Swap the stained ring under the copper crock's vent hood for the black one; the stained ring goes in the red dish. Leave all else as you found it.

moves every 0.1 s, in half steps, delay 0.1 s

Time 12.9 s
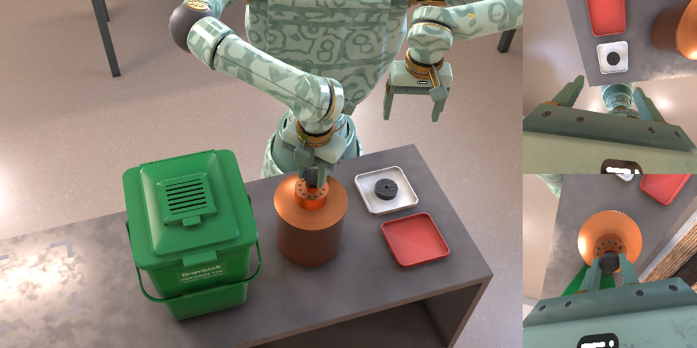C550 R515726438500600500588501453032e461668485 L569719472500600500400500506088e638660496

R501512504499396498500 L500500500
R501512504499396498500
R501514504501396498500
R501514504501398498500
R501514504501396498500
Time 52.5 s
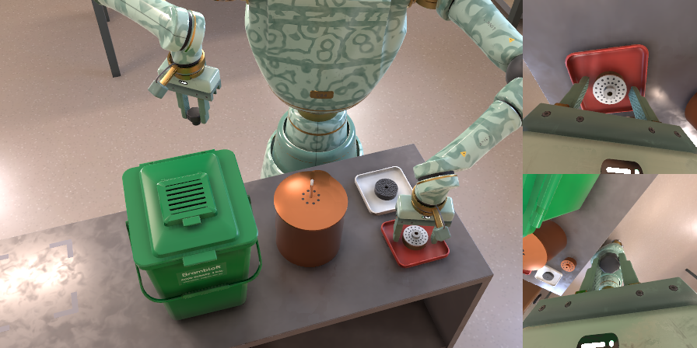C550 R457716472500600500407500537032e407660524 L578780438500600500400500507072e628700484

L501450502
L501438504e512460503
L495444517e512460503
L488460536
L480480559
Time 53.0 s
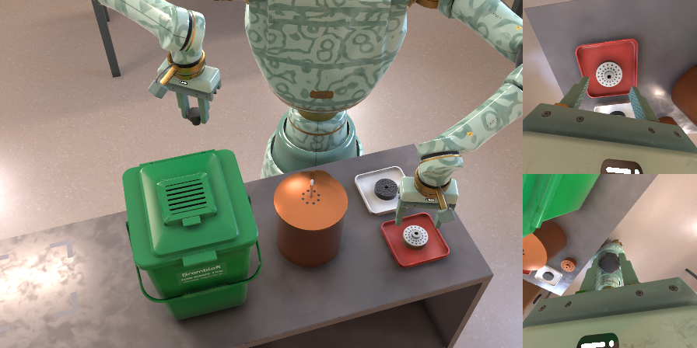C550 R457716472500600500407500537032e407660524 L577767440500600499400500507072e630692485

L475496578
L471506590
L469508591
L472506581502500501500
L477506568
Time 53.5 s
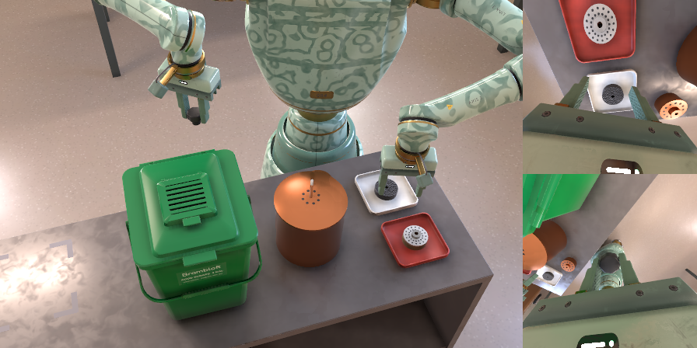C550 R457716472500600500407500537032e407660524 L569767462500600499400500507072e634689487

L484504552
L489502534
L493502519
L498500508
hold
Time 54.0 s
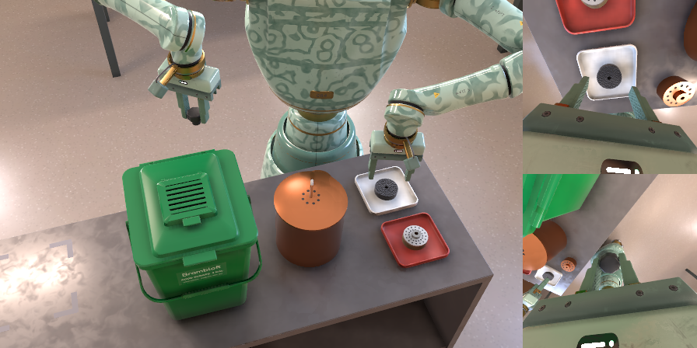C550 R457716472500600500407500537032e407660524 L566768472500600500400500507072e633689486

hold
hold
L499520502
L499540502
L499546502
L499544502
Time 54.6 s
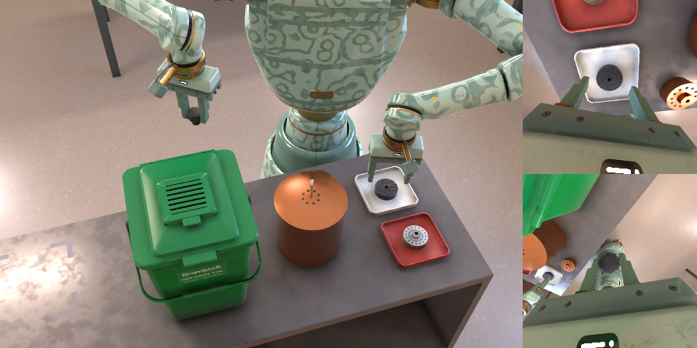C550 R457716472500600500407500537032e407660524 L566772472500600500400500507072e633692486

L499534502
L500522500499500502500
L500510500
hold
hold
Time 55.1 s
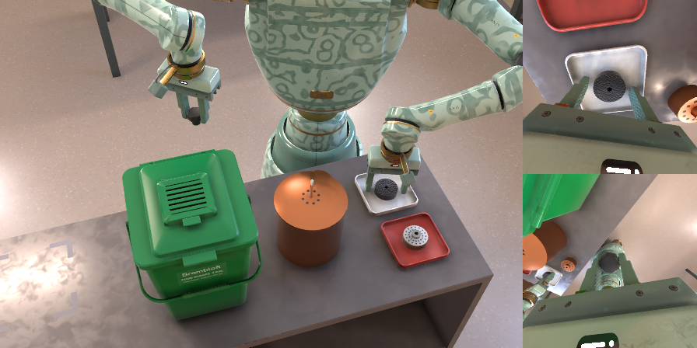C550 R457716472500600500407500537032e407660524 L566780472500600500400500507072e632697486

L501500502500500500473
hold
hold
L500498500
L500488500
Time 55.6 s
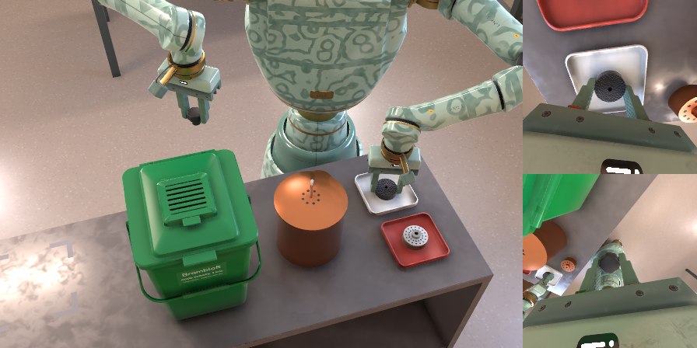C550 R457716472500600500407500537032e407660524 L566780472500600500400500507050e632697486

L500470500
L500450500500500500495
L501430502
L501414502
L501406502501500498500
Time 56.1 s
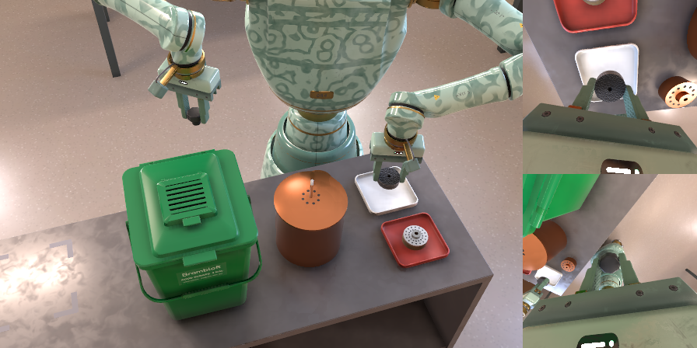C550 R457716472500600500407500537032e407660524 L566767472499600500400499507050e634691487

L502400501
L500398500
L495400496
L486402492
L468412479
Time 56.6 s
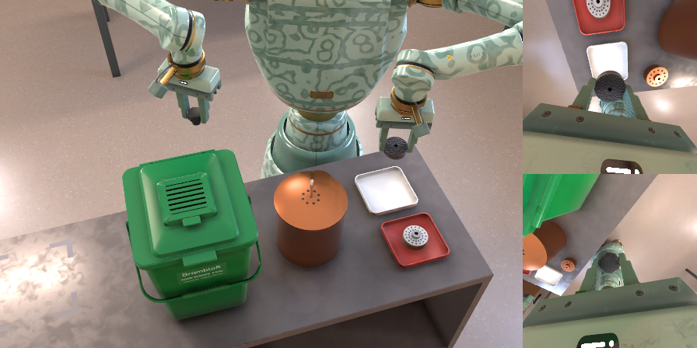C550 R457716472500600500407500537032e407660524 L565740471499600500400499506049e635674489

L449426465
L434444453
L425462446
L422476444
L418484442
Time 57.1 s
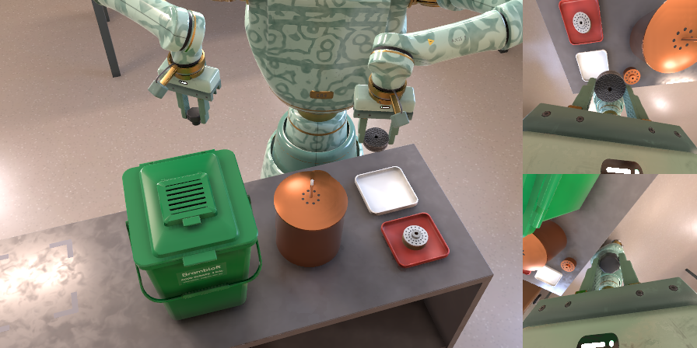C550 R457716472500600500407500537032e407660524 L549724460500600501400500507049e620662484

L418486442
L416486442498500499500
L422486445
L429488449
L441496457
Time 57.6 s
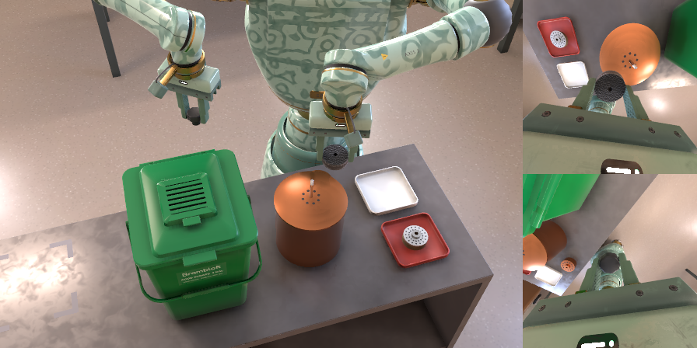C550 R457716472500600500407500537032e407660524 L527720444500600501400500507049e594662479

L454510465
L469520475
L485526488
L495522496
hold
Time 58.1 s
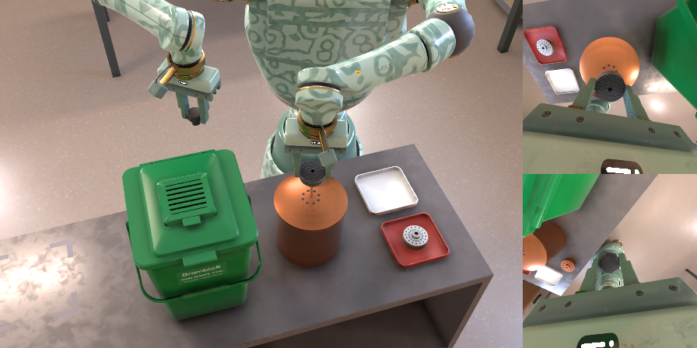C550 R457716472500600500407500537032e407660524 L517724438500600500400500507049e578668478

hold
L502500501
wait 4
L501504502
L501508502
L501508502
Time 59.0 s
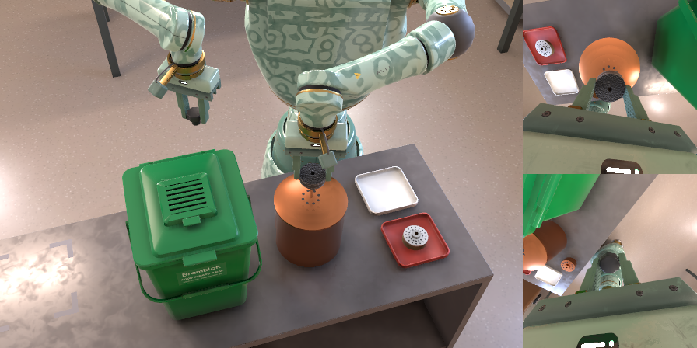C550 R457716472500600500407500537032e407660524 L518725438500600500400500507049e579669478

L499508502
L499508502
L500508500
L502508501
hold
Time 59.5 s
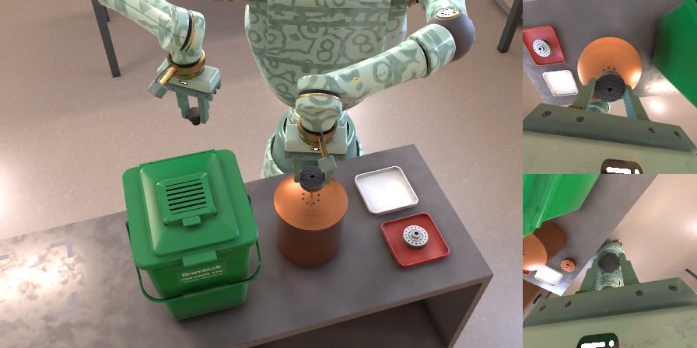C550 R457716472500600500407500537032e407660524 L518727438500600500400500507049e579670477

L500502500
L500500500
hold
hold
L499518502
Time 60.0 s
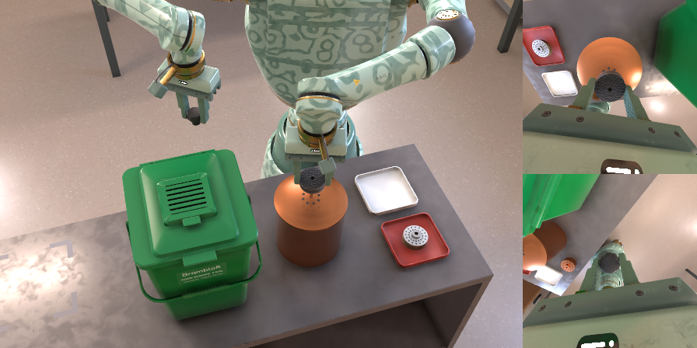C550 R457716472500600500407500537032e407660524 L518728438500600500400500507049e579670477

L499538502
L500546500
L502544501
L502534501
L500522500
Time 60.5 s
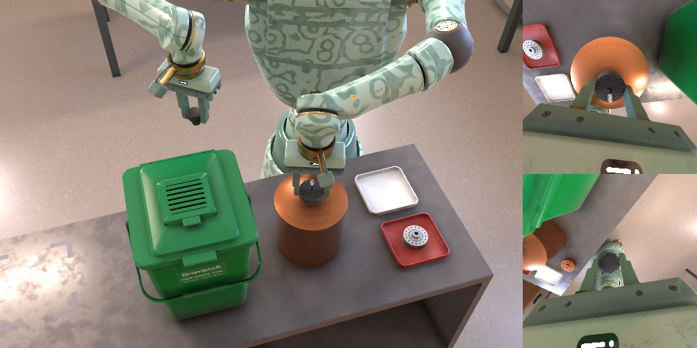C550 R457716472500600500407500537032e407660524 L518738438500600500400500507049e579676476

L500512500
hold
hold
L500500500500500500500
hold
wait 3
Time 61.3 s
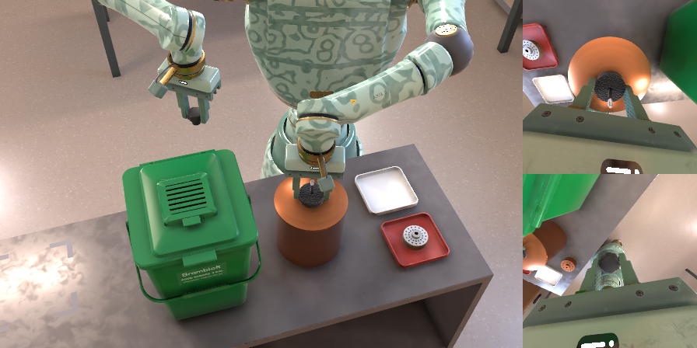C550 R457716472500600500407500537032e407660524 L518740438500600500400500507049e580677476

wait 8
L500500500500500500516
hold
hold
hold
L501490502
L499474502
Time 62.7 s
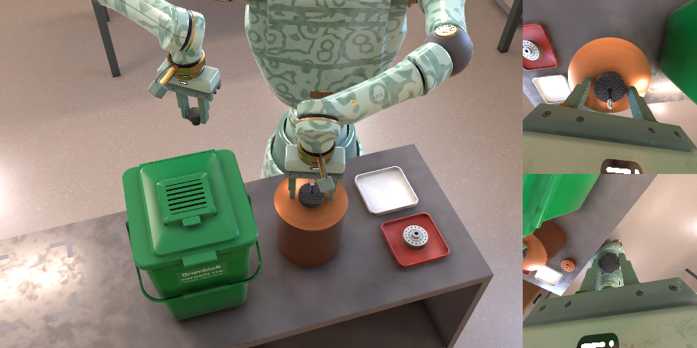C550 R457716472500600500407500537032e407660524 L518740438500600500400500507065e580677476

L499456502
L501442502
L506434502
L512440501
L527456501
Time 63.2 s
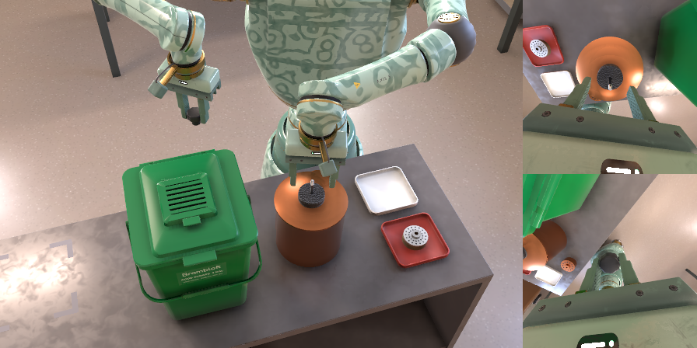C550 R457716472500600500407500537032e407660524 L518728438500600500400500507065e580671477

L549478501
L570494501
L589504499
L599506500
L603508501
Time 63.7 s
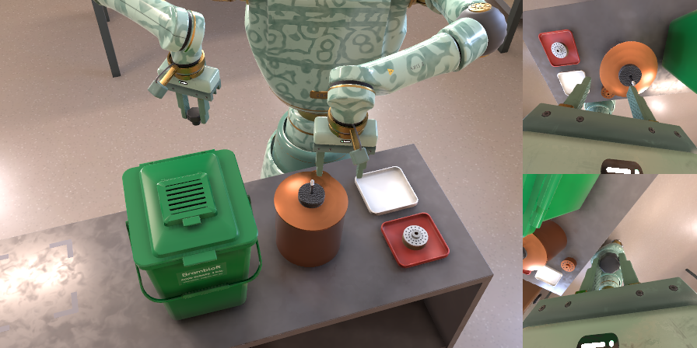C550 R457716472500600500407500537032e407660524 L533723438499600500400499507065e595667477

L601508501
L603508501501500498500
L601514501
L597524502
L585540500
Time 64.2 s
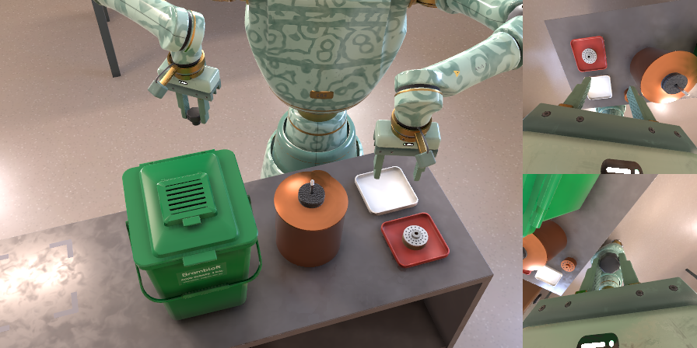C550 R457716472500600500407500537032e407660524 L561725438500600500400500506065e619669482

L566560499
L544578499
L523590500
L508594500
L500588500
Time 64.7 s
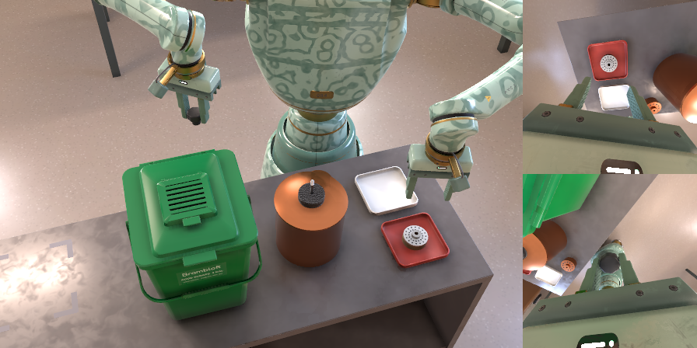C550 R457716472500600500407500537032e407660524 L577744438500600501400500507065e631680486

L499576502498500501500
L499562502
L500546500
L500532500
L499520502
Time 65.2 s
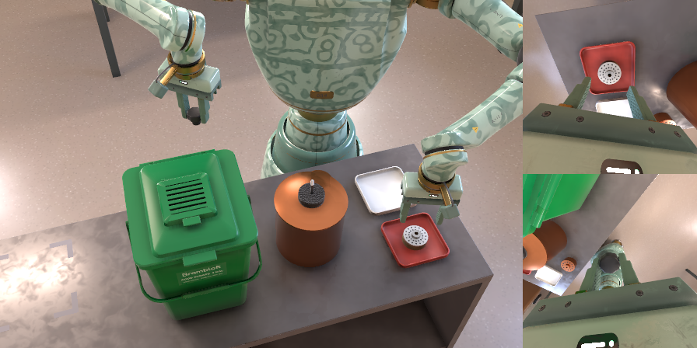C550 R457716472500600500407500537032e407660524 L577764438500600500400500507065e631691485

hold
hold
hold
L501516498500500500477
L502532499
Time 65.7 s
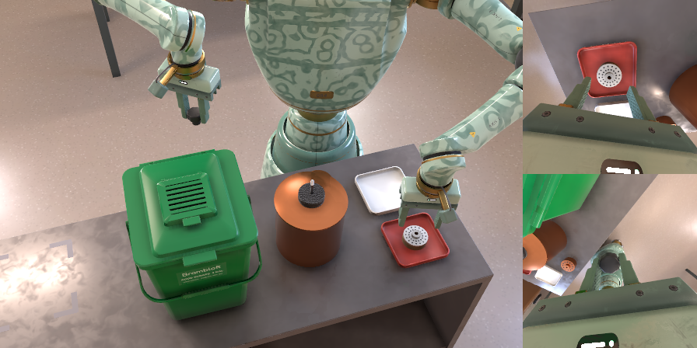C550 R457716472500600500407500537032e407660524 L577766438500600500400500507065e630693485

L502538499
L500534500
L500526500
L500518500
hold
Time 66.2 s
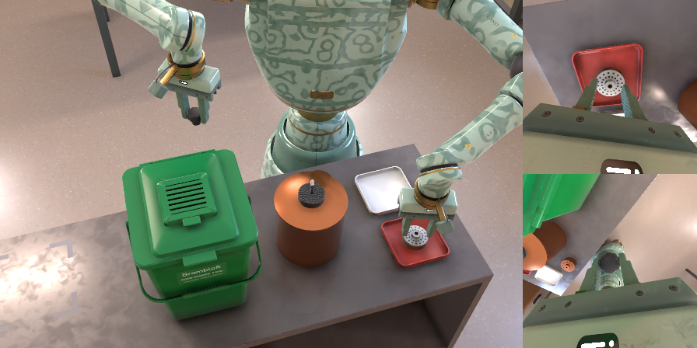C550 R457716472500600500407500537032e407660524 L578775438500600500400500507042e629698484

L499502502
hold
hold
L500498500500498500471
hold
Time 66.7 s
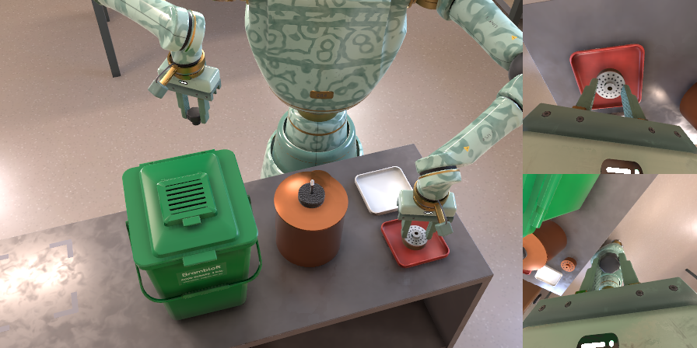C550 R457716472500600500407500537032e407660524 L578776438500600500400500507042e629699484

L499498502500500500500
hold
L502496501
L502478501500500500494
L499456502
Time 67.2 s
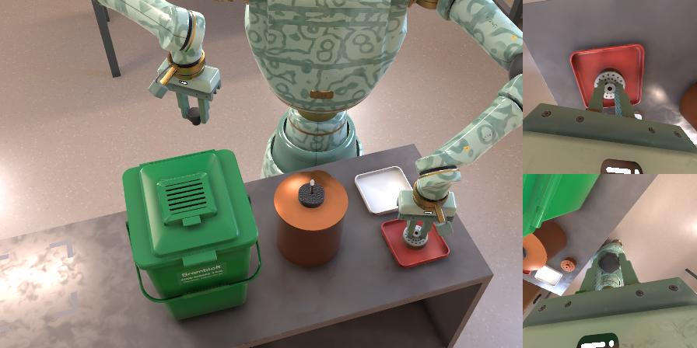C550 R457716472500600500407500537032e407660524 L578776438500600500400500506019e629698484

L499430502e506456500
L499412502
L502400501
L499394502
L496392501
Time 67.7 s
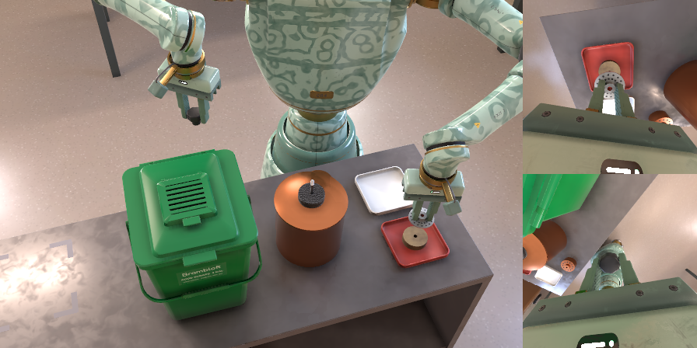C550 R457716472500600500407500537032e407660524 L578757437500600500400500506019e631687485

L487394503
L464402503
L442416501
L419438501501500498500
L402458502
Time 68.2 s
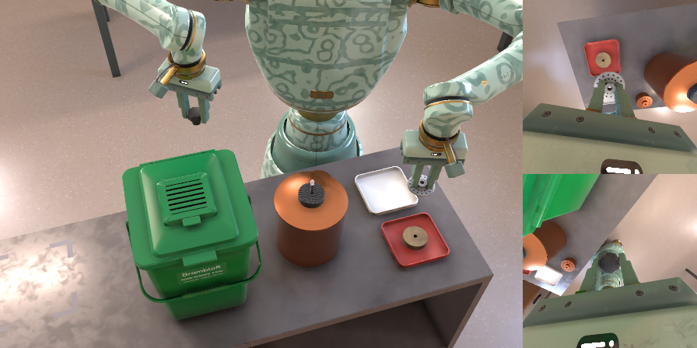C550 R457716472500600500407500537032e407660524 L570730437500600500400500506019e626672484

L398474501
L394480502
L394484502
L396484501
L400484502
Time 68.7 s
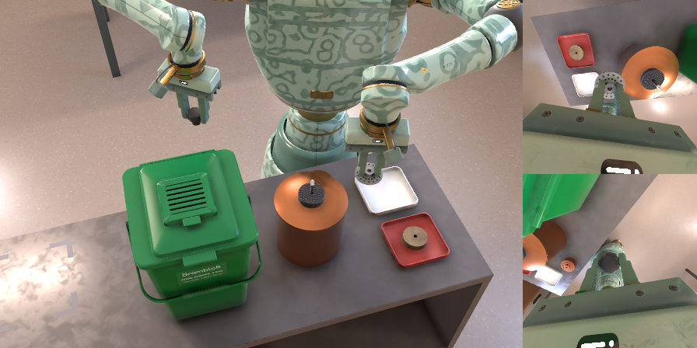C550 R457716472500600500407500537032e407660524 L542722438501600500400501506019e602666478

L409488500
L427500501
L444512501
L469520500
L488524499
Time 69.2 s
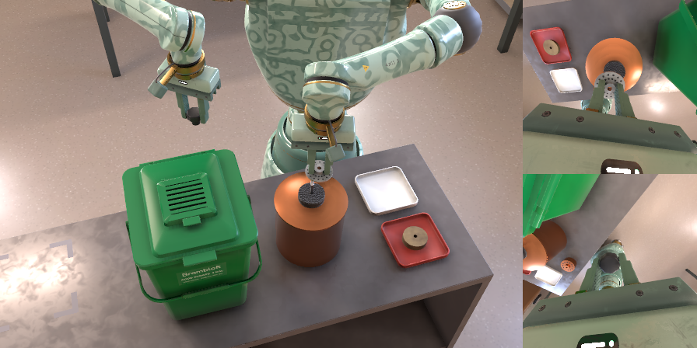C550 R457716472500600500407500537032e407660524 L519721438500600500400500506019e580667478

L498516499502500501500
hold
hold
hold
L501500502
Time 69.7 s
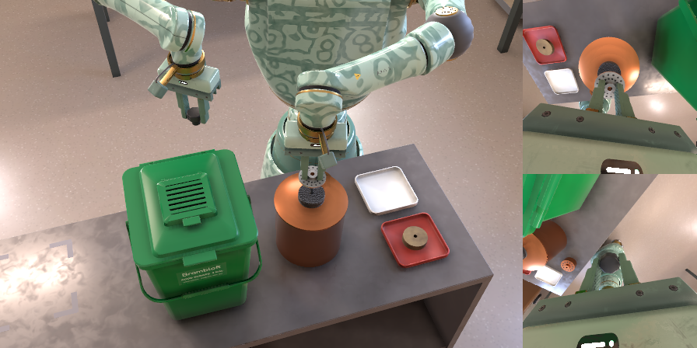C550 R457716472500600500407500537032e407660524 L517724438500600501400500506019e578669478

L501504502
L502506501
L502506501
L502506501
L499508502
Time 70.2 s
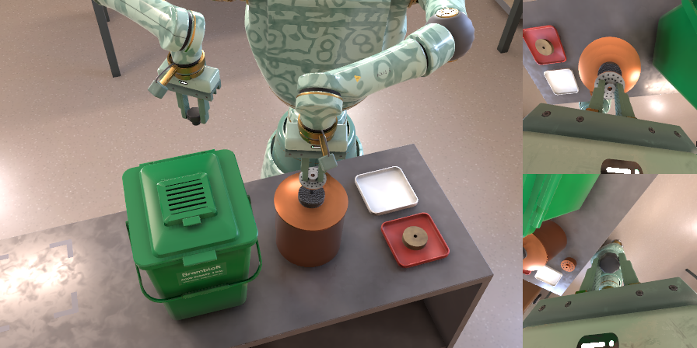C550 R457716472500600500407500537032e407660524 L518726438500600501400500506019e579670477

L499508502
L499508502
hold
L502502501
hold
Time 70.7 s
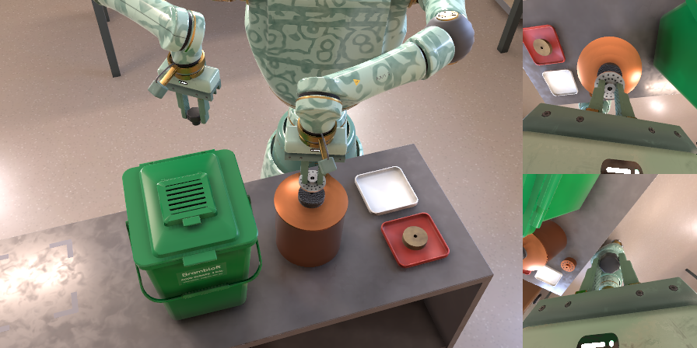C550 R457716472500600500407500537032e407660524 L518728438500600501400500506019e579671477

hold
L499498502
L499506502
L499520502
L500530500
L500530500
L499524502
